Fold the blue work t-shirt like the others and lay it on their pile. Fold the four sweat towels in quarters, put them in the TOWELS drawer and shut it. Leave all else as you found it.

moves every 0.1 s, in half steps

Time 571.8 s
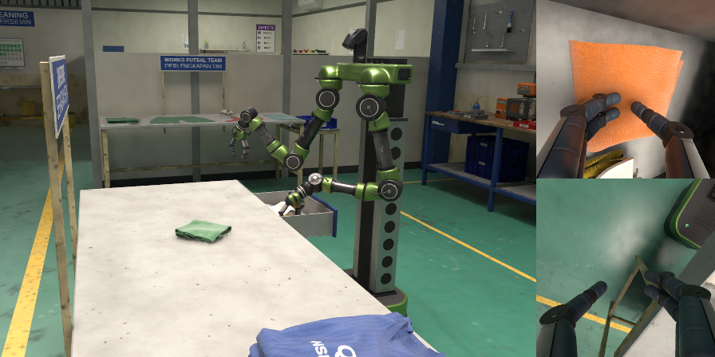C514 R461635947500600500578500437051t500466645i512533646m488533647e537638924 L524692820468594489411466470014t500516646i512485647m488485646e638644802

hold
hold
L493500496500500502500m500500501
L485500494499500504500
L476500490498500508500
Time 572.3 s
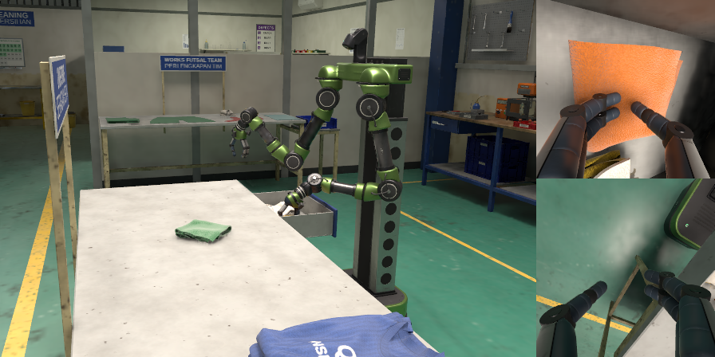C514 R461635947500600500578500437051t500466645i512533646m488533647e537638924 L522692820466594489411465470014t500516646i512485647m488485647e638644803

L468500488498500510500
L466500486495500511500i500499500m500499500
L464500487495500511500
L464500487495500511500
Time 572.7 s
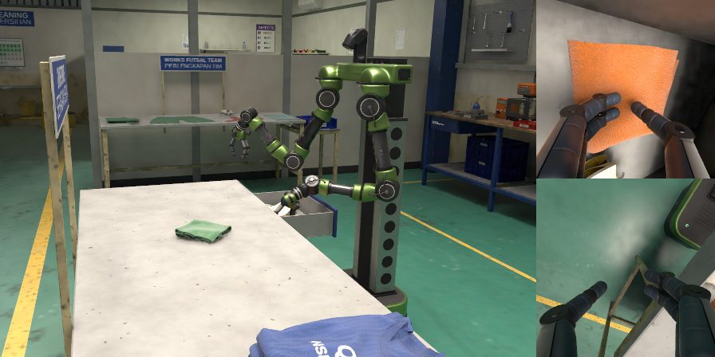C514 R461635947500600500578500437051t500466645i512533646m488533647e537638924 L516692818461591487414459471014t500516646i512485646m488485646e636645804

L462500487497500512500
L462500485497500512500
L462500485497500512500
L462498485495500511500
